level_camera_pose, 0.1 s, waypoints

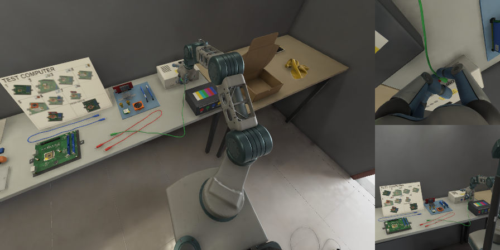R -26 633 776, -20 94 29, -54 -35 77, 78, tips 0 28 121, 10 0 155, 0 125 136, -10 0 155. Base. Camera 731, 0 83 57, 100 0 0
R493658444480594529446465577078t500500500i500500500m500500500r500500500 B500500500

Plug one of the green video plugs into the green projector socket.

R511666456482592535459461582078i484500490r516500490 B500500501
